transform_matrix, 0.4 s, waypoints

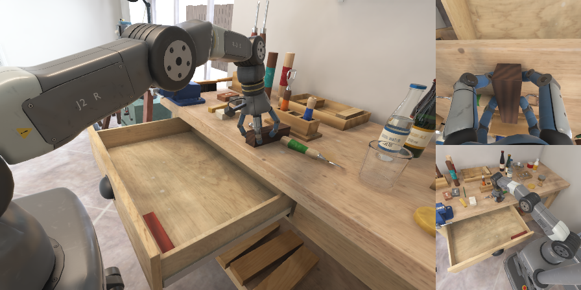R 590 130 908, 25 -14 -96, 72 69 8, 53, tips 0 -33 123, 33 0 123, 0 33 123, -32 0 122. Camera 132 -266 1177, 54 70 -47, 81 -58 7
matrix: -0.653 0.716 0.246 0.590 0.706 0.693 -0.143 0.130 -0.273 0.080 -0.959 0.908; gripper: 0.053; thumb: 0.000 -0.033 0.123; index: 0.033 0.000 0.123; middle: 0.000 0.033 0.123; ring: -0.032 0.000 0.122

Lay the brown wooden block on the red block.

matrix: -0.587 0.774 0.238 0.576 0.762 0.628 -0.161 0.127 -0.274 0.087 -0.958 0.938; gripper: 0.038; thumb: 0.000 -0.019 0.118; index: 0.011 0.000 0.115; middle: 0.000 0.012 0.115; ring: -0.011 0.000 0.115
